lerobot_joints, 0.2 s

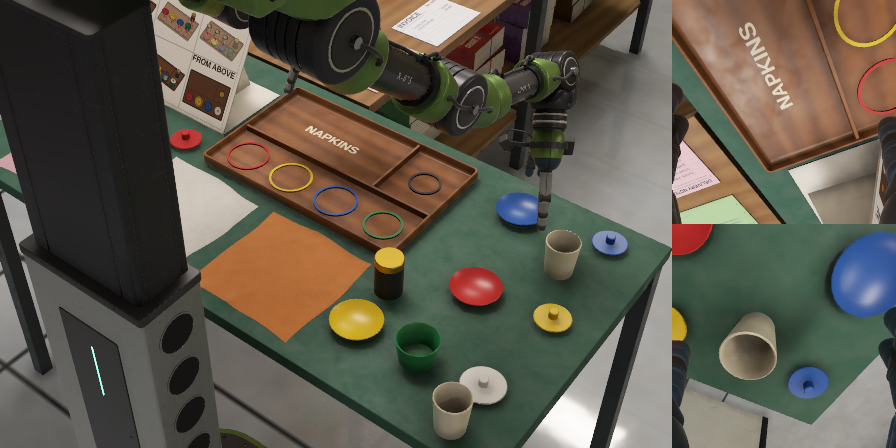R joints 4 42 33 -25 -108 -39, 626 -306 927, 0 0 -100, 83 56 0, 126, tips 0 -75 146, 12 74 147, -12 74 147. L joints -4 45 34 -19 -114 -30, 644 214 960, 0 0 -100, -85 53 0, 126, tips 0 75 145, 12 -74 147, -12 -74 147. Torso joints 783. Base. Camera -735 -890 2168, 58 45 -67, 61 -79 -1
{"right_j1.pos": 4.4, "right_j2.pos": 42.4, "right_j3.pos": 33.4, "right_j4.pos": -24.6, "right_j5.pos": -107.6, "right_j6.pos": -39.0, "right_grip.pos": 100, "right_thumb_x.pos": 0.0, "right_thumb_y.pos": -74.8, "right_thumb_z.pos": 145.6, "right_index_x.pos": 11.5, "right_index_y.pos": 73.6, "right_index_z.pos": 146.7, "right_middle_x.pos": -11.5, "right_middle_y.pos": 73.6, "right_middle_z.pos": 146.7, "left_j1.pos": -4.0, "left_j2.pos": 45.4, "left_j3.pos": 33.6, "left_j4.pos": -19.1, "left_j5.pos": -114.1, "left_j6.pos": -30.0, "left_grip.pos": 100, "left_thumb_x.pos": 0.0, "left_thumb_y.pos": 75.2, "left_thumb_z.pos": 145.4, "left_index_x.pos": 11.5, "left_index_y.pos": -74.1, "left_index_z.pos": 146.5, "left_middle_x.pos": -11.5, "left_middle_y.pos": -74.1, "left_middle_z.pos": 146.5, "t1.pos": 782.6, "forward.pos": 0.0, "left.pos": 0.0, "turn_left.pos": 0.0}

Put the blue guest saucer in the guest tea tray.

{"right_j1.pos": 2.8, "right_j2.pos": 42.0, "right_j3.pos": 34.4, "right_j4.pos": -29.7, "right_j5.pos": -103.6, "right_j6.pos": -48.6, "right_grip.pos": 100, "right_thumb_x.pos": 0.0, "right_thumb_y.pos": -74.8, "right_thumb_z.pos": 145.6, "right_index_x.pos": 11.5, "right_index_y.pos": 73.6, "right_index_z.pos": 146.8, "right_middle_x.pos": -11.5, "right_middle_y.pos": 73.6, "right_middle_z.pos": 146.8, "left_j1.pos": -4.4, "left_j2.pos": 40.0, "left_j3.pos": 42.9, "left_j4.pos": -25.8, "left_j5.pos": -113.9, "left_j6.pos": -42.2, "left_grip.pos": 100, "left_thumb_x.pos": 0.0, "left_thumb_y.pos": 75.2, "left_thumb_z.pos": 145.4, "left_index_x.pos": 11.5, "left_index_y.pos": -74.1, "left_index_z.pos": 146.5, "left_middle_x.pos": -11.5, "left_middle_y.pos": -74.1, "left_middle_z.pos": 146.5, "t1.pos": 782.6, "forward.pos": 0.0, "left.pos": 0.0, "turn_left.pos": 0.0}
